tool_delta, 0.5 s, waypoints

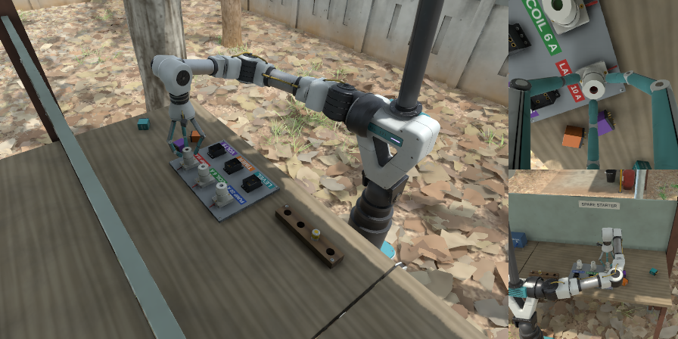R -236 694 904, -2 100 1, -97 -2 25, 45, tips 0 -29 199, 25 14 200, -25 14 200. Base. Camera 775, 0 65 76, 100 -1 0

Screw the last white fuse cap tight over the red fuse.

R500500501500500498489t500505500i495497500m504497500 B500500500
